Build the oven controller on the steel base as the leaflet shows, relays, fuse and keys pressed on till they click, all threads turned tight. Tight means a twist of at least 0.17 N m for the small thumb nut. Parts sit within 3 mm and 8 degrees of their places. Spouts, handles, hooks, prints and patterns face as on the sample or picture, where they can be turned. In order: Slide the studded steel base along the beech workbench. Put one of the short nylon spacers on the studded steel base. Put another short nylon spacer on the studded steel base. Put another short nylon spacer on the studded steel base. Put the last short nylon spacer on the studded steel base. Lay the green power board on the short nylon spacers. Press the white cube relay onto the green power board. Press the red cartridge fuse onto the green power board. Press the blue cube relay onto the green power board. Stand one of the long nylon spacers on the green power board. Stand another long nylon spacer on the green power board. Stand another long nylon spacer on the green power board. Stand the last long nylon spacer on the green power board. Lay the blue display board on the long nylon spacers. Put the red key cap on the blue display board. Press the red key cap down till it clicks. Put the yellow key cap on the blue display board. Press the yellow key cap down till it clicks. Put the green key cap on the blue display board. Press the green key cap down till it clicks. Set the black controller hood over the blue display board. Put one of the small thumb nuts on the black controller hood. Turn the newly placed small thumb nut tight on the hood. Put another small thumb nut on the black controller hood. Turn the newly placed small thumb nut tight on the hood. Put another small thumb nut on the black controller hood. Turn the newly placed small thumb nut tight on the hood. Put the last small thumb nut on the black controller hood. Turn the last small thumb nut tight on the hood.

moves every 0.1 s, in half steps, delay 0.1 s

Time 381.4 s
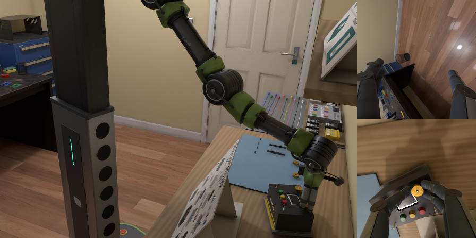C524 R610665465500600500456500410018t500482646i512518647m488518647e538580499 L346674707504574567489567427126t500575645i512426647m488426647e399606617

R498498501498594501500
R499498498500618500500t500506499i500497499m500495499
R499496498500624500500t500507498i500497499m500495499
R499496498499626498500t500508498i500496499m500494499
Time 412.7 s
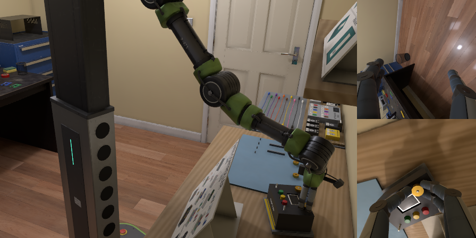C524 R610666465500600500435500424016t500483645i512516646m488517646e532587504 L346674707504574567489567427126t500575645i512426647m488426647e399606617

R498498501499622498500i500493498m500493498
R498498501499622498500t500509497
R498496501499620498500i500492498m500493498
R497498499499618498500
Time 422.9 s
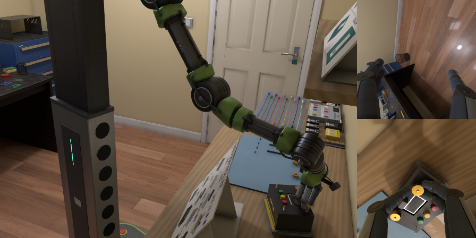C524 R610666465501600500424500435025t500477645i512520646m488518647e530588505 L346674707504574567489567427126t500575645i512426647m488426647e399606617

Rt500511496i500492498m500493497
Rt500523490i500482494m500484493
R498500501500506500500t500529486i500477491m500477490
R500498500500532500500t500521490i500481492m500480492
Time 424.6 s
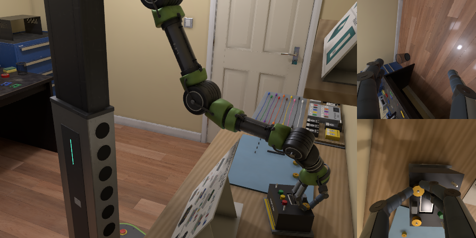C524 R610666464500600500400500502012t500486643i512514645m488516646e523595514 L346674707504574567489567427126t500575645i512426647m488426647e399606617

R499498503
hold
Rm500476489
R499498504500504500500
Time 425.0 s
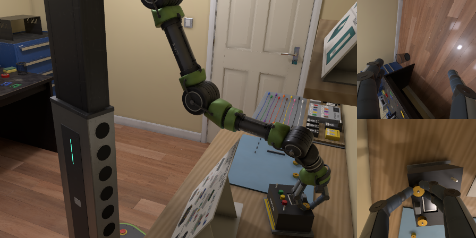C524 R610666464500600500400500509012t500485643i512513645m488517646e523596514 L346674706504574567489567427126t500575645i512426647m488426647e399606617

R499498504500518500500
R499498503500534500500
R499498503500534500500
Rt500518491i500488495m500479492
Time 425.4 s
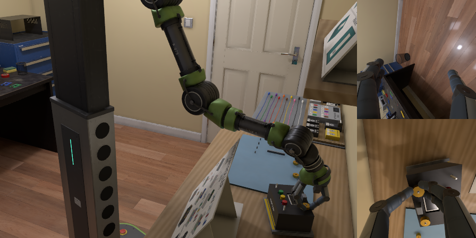C524 R610666464500600500403500523011t500486642i512510644m488518646e522596515 L346674706504574567489567427126t500575645i512426647m488426647e399606617

R500498506500502500500t500507498i500497499m500491498
R500496508499492498500t500499500i500503500m500499500
R500496506500490500500t500497500i500504500m500501500
R498494507500492500500i500503500m500501499
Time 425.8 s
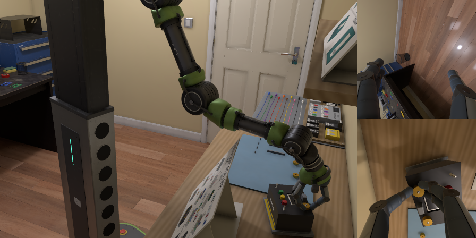C524 R610666464500600500403500522016t500484643i512513645m488520647e522596515 L345674706504574567489567427126t500575645i512426647m488426647e399606617

R498484507
R497472509500496500500t500498500i500503500m500502499
R496456516500490500500t500497500i500503500
R493448525500482500500t500499500i500502499m500502500
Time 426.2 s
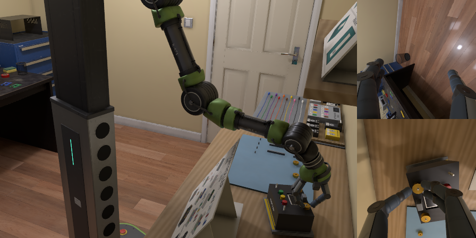C524 R610662465500600500402500519021t500481643i512517645m488521646e521597516 L345674707504574567489567427126t500575645i512426647m488426647e399606617

R492456540500466500500t500497502i500505501m500502501
R489472558500452500500t500496502i500505501
R487492573500438500500t500495502i500505502m500502501
R487508586503428501500i500503501
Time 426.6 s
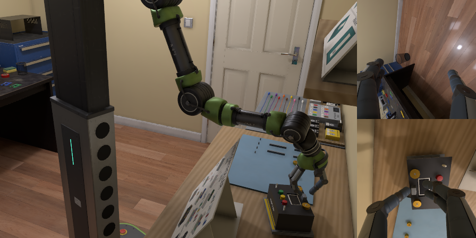C524 R609657474500600499400500494028t500477645i512522646m488524647e518599519 L345674707504574567489567427126t500575645i512426647m488426647e399606617

R486516590503422501500
R487518588503418501500i500501500
R489516579502418499500t500499500
R492514569502418499500
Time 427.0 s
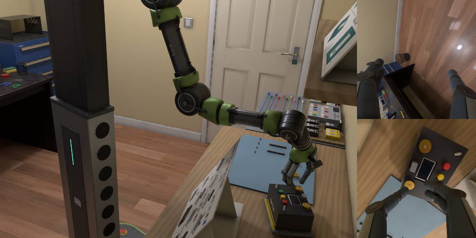C524 R607660489500600500414500448031t500476645i512524647m488524647e516600522 L345674707504574567489567427126t500575645i512426647m488426647e399606617

R496512556503420501500
R498508547503422501500
R501506537503422501500
R502506533503422501500
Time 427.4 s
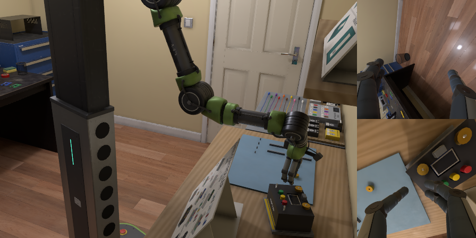C524 R606662498499600500448500415032t500475645i512524647m488524647e521598522 L345674707504574567489567427126t500575645i512426647m488426647e399606617

R504504528501420502500
R503504524501420504500
R505504524501420504500
R506506525501422502500
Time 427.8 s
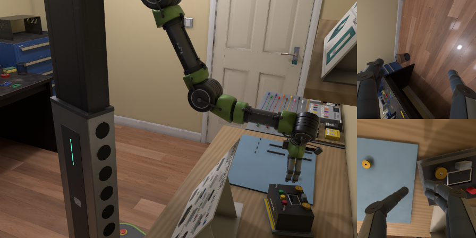C524 R607663503498600500493500400032t500475645i512524647m488524647e529594520 L345674707504574567489567427126t500575645i512426647m488426647e399606617

R512508524500424500500
R515508521497424499500
R520506517494424495500
R520506519494422494500
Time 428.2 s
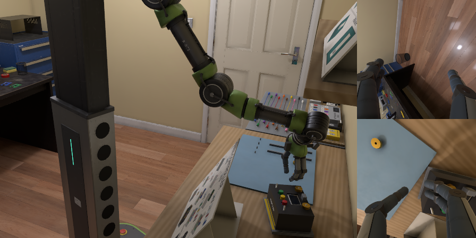C524 R610664507499600498538498408032t500475645i512524647m488524647e538589520 L346674707504574567489567427126t500575645i512426647m488426647e399606617

R520508519492422494500
R520508519492420494500
R519508519490418495500
R517508522491418497500
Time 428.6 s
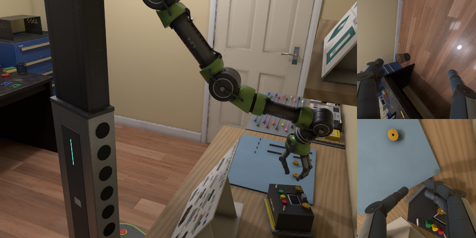C524 R614666510505600494577492436032t500475645i512524647m488524647e545585523 L346674707504574567489567427126t500575645i512426647m488426647e399606617

R513504523491416497500
R510504524491416499500
R501502525492416500500
R497500524491416505500
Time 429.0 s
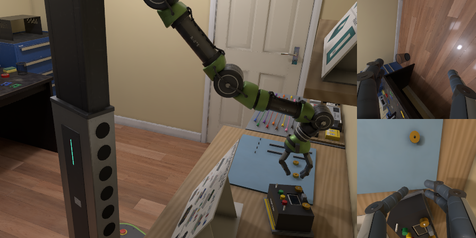C524 R616667514510599492598489482032t500475645i512524647m488524647e547584529 L346674707504574567489567427126t500575645i512426647m488426647e399606617

R491500526492416507500
R487498527492418509500
R485498526494420508500
R484498524494420508500
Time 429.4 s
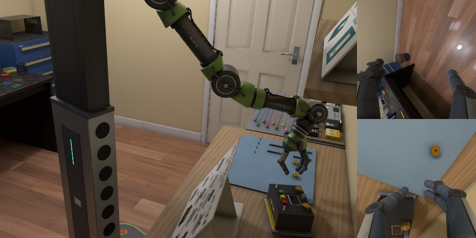C524 R615667519509599492595494531032t500475645i512524647m488524647e544587534 L346674707504574567489567427126t500575645i512426647m488426647e399606617

R484500524494422508500
R486500523494422506500
R490500522495424504500
R492502521497422503500
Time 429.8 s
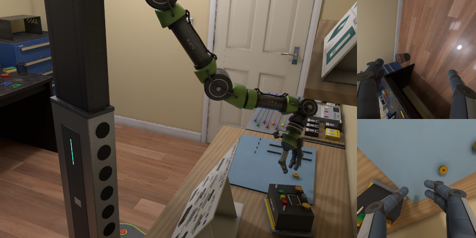C524 R613668523509599493570499571032t500475645i512524647m488524647e536592539 L345674707504574567489567427126t500575645i512426647m488426647e399606617

R496502520498422501500
R502502518497420499500
R506502519499422496500
R510504524499422496500
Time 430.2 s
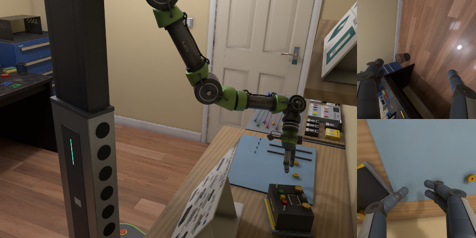C524 R613668526511599497530500595032t500475645i512524647m488524647e528597541 L345674707504574567489567427126t500575645i512426647m488426647e399606617

R511506528499424496500
R514508533499426498500
R521510540499426498500
R527510546501424497500
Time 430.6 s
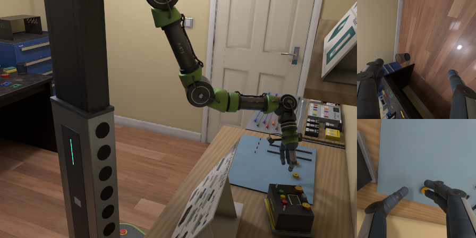C524 R616670532512599502485500599032t500475645i512524647m488524647e522599542 L345674707504574567489567427126t500575645i512426647m488426647e399606617

R534514556501420497500
R542516569501416497500
R551518578501416497500
R558522585501416497500
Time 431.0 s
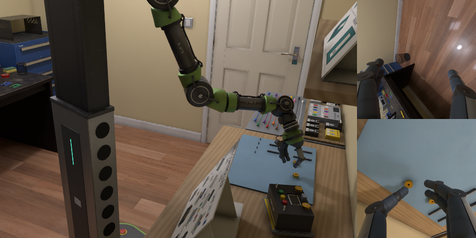C524 R623672544511599508440500580032t500475645i512524647m488524647e523599543 L345674707504574567489567427126t500575645i512426647m488426647e399606617

R560522586502420499500
R558520585502426499500
R546514567502442499500
R531510547501460497500
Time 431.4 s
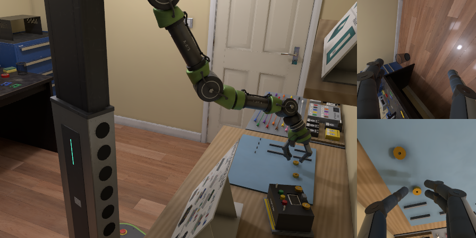C524 R633676558506599512411500546032t500475645i512524647m488524647e533594546 L346674707504574567489567427126t500575645i512426647m488426647e399606617

R516504524501478497500
hold
R501498502
hold
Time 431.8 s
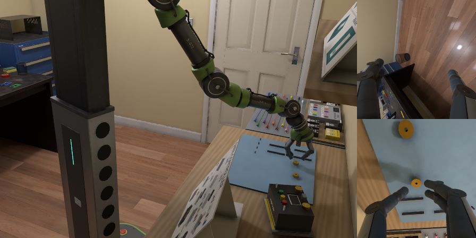C524 R635677561506599513407500537032t500475645i512524647m488524647e536592547 L345674707504574567489567427126t500575645i512426647m488426647e399606617

R499498498500500500500
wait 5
R497500499
hold
hold
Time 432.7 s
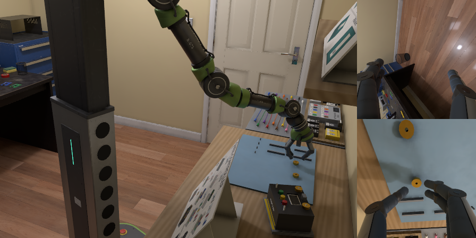C524 R635677561505599513407500537032t500475645i512524647m488524647e536592547 L345674707504574567489567427126t500575645i512426647m488426647e399606617

R497498499
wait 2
R500478500493494504500
R500460500485488507500
R503442503480482508500
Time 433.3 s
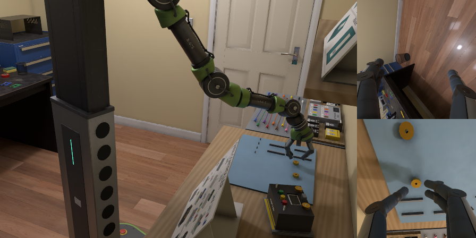C524 R636674561503599510406500534032t500475645i512524647m488524647e536592548 L345674707504574567489567427126t500575645i512426647m488426647e399606617

R501446502479482507500
R501460502
R500480500492494502500
hold
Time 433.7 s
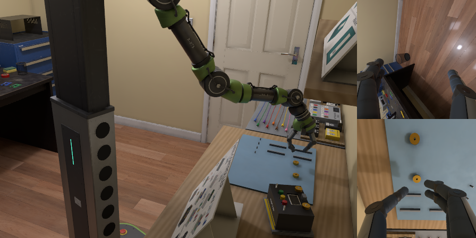C524 R636667562500600500404500526032t500475645i512524647m488524647e536591549 L345674707504574567489567427126t500575645i512426647m488426647e399606617

hold
R497498499
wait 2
R497500499
R497510499e502510499 L497510499e500510500
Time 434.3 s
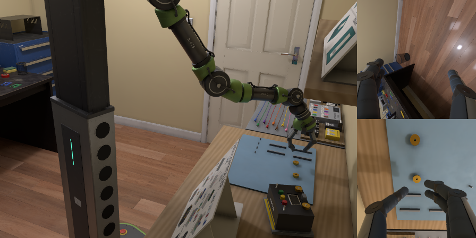C524 R636667562500600500404500526032t500475645i512524647m488524647e537591549 L345674707504574567489567427126t500575645i512426647m488426647e399606617

R499526498e502526499 L497526499e500528500
R499542498e502544499 L499544498e500544500
R499548498e500552500 L500550500e500552500
R497544499e500548500 L500544500e500548500
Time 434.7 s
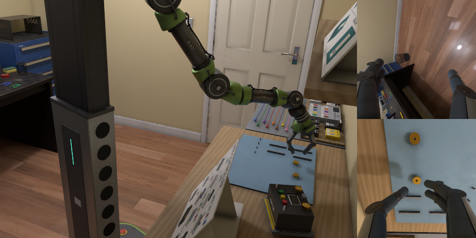C524 R636672561500600500404500526032t500475645i512524647m488524647e537597549 L345679707504574567489567427126t500575645i512426647m488426647e399612617

R498528501e500532500 L497528499e500532500
L497512499
hold
hold
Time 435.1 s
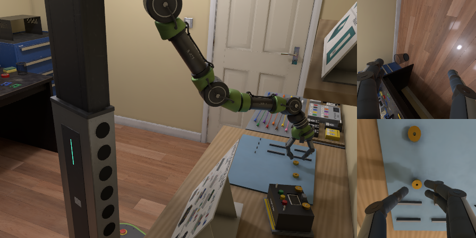C524 R636677562500600500404500526032t500475645i512524647m488524647e537601549 L345684707504574567489567427126t500575645i512426647m488426647e399616617

R499516498
R499532498
R499540498
R499534498
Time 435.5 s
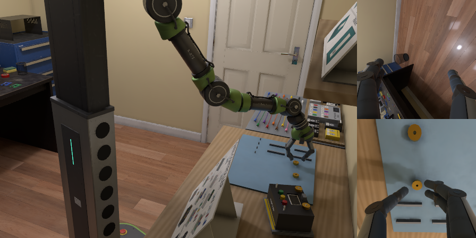C524 R636681562500600500404500526032t500475645i512524647m488524647e538600549 L345684707504574567489567427126t500575645i512426647m488426647e399616617

R499520498
hold
hold
Rt500503500i500496500m500496500
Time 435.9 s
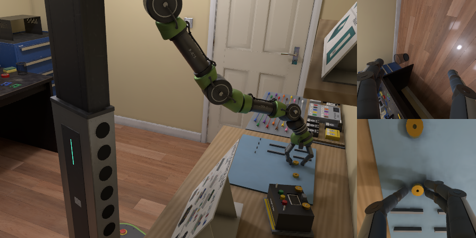C524 R636684561500600500404500526032t500475645i512524647m488524647e539599550 L346684707504574567489567427126t500575645i512426647m488426647e399616617

Rt500511500i500488500m500488500
Rt500511500i500488500m500488500
Rt500501500i500499500m500498500
Rt500505498i500497498m500496498
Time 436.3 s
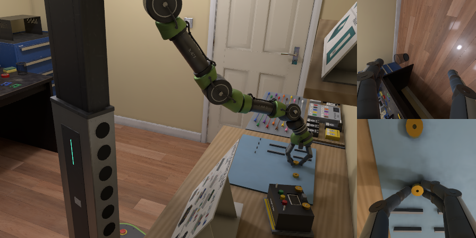C524 R636684562500600500404500526017t500482646i512516647m488517648e539599550 L345684707504574567489567427126t500575645i512426647m488426647e399616617

Rt500511495i500493496m500491496
Rt500515493i500489495m500488495
Rt500513494i500490496
Rt500511496i500491497
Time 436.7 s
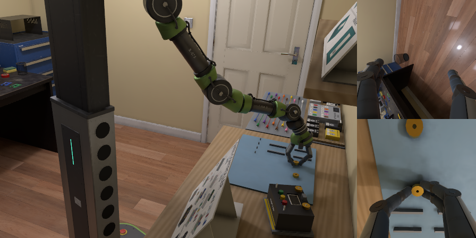C524 R636684562500600500404500526015t500484644i512515645m488517647e539599550 L345684707504574567489567427126t500575645i512426647m488426647e399616617

Rt500508498i500493498m500490496
hold
hold
R498494501m500491497 L497496499
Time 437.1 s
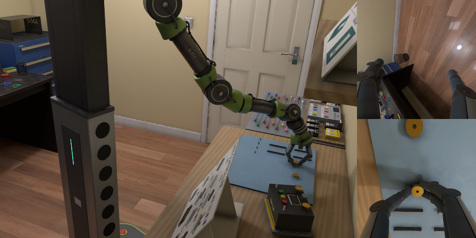C524 R636684562500600500404500526016t500483645i512515646m488516646e539599550 L345684707504574567489567427126t500575645i512426647m488426647e399616617

R498480501e498482501 L497482499e500482500
R497462499e498466501 L497464499e500464500
R497448499e500450500 L499450498e500450500
R497448499e500446500 L499452498e500448500
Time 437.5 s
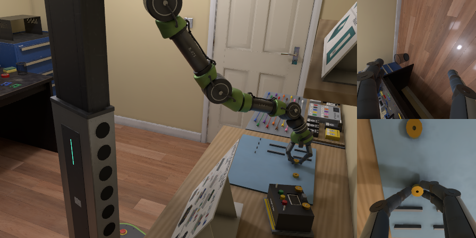C524 R636680562500600500404500526016t500483645i512515646m488516646e539595550 L345680707504574567489567427126t500575645i512426647m488426647e399611617

R497458499e503454501 L499462498e500456500
hold
L498492501
hold
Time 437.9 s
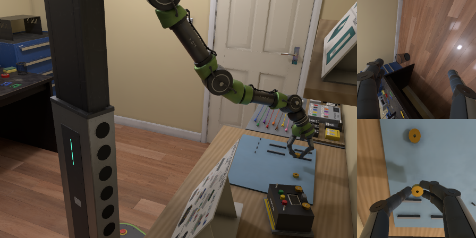C524 R636674562500600500404500526016t500483645i512515646m488516646e539589550 L345674707504574567489567427126t500575645i512426647m488426647e399606617

hold
hold
R497498497502502499500
R491496486
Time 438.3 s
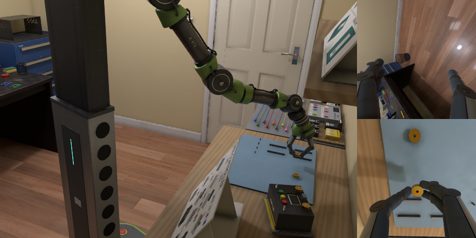C524 R636674562500600500404500526016t500483645i512515646m488516646e539590550 L345674707504574567489567427126t500575645i512426647m488426647e399606617

R483492472500506500500i500494499
R467488447499508498500
R452482425499514498500
R439480404500516500500
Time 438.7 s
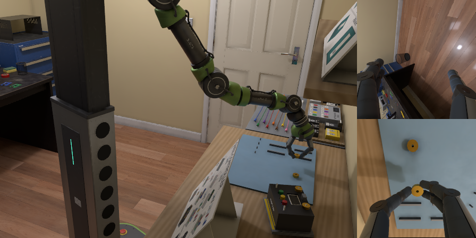C524 R632673554500600500405500531016t500483645i512515647m488516646e532594546 L346674707504574567489567427126t500575645i512426647m488426647e399606617

R434476395500518500500
R433478391500518500500t500511496i500493497m500489496
R433478391500520500500t500513495i500491497m500488496
R433478391500520500500t500514494i500490496m500487495
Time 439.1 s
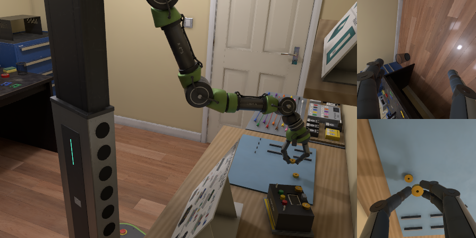C524 R620669536501600501409500541015t500483645i512515646m488516646e518601540 L345674707504574567489567427126t500575645i512426647m488426647e399606617

R433478391500520500500
R431478392501518502500t500511496i500492497m500488496
R431478392500518500500t500509497i500494498m500489497
R430478390498518501500t500508497m500490497
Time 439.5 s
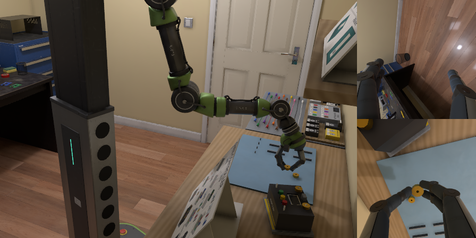C524 R609665517501600501414500551015t500484644i512515646m488517647e508604536 L345674707504574567489567427126t500575645i512426647m488426647e399606617

R433478391498518501500t500509497m500489496
R436478394498518501500m500490496
R441480403501518502500t500510496i500493497m500488495
R453484422500514500500t500509497i500494498m500490496
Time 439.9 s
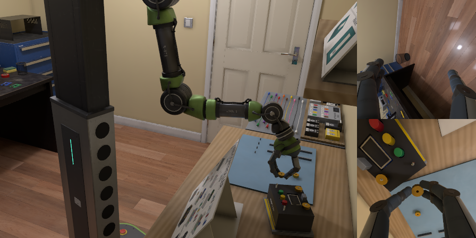C524 R597662499501600501420500561015t500483644i512515646m488516647e501605534 L345674707504574567489567427126t500575645i512426647m488426647e399606617

R466490446500510500500
R480494470
hold
hold
